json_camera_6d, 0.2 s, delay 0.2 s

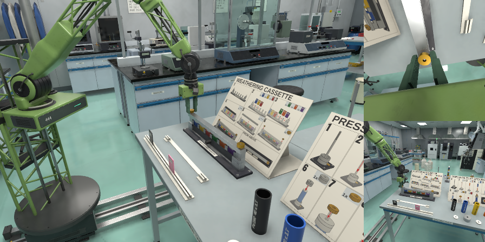R 48 -42 1127, 4 92 40, -89 21 -40, 27. Base. Camera 519, -4 -92 -40
{"arm": {"position": [0.048, -0.042, 1.127], "rotation": [0.454, 0.338, -0.824, -0.890, 0.214, -0.403], "gripper": 0.027}, "base": [0.000, 0.000, 0.000]}

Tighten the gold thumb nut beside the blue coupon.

{"arm": {"position": [0.049, -0.043, 1.128], "rotation": [-0.153, 0.399, -0.904, -0.988, -0.027, 0.155], "gripper": 0.000}, "base": [0.000, 0.000, 0.000]}
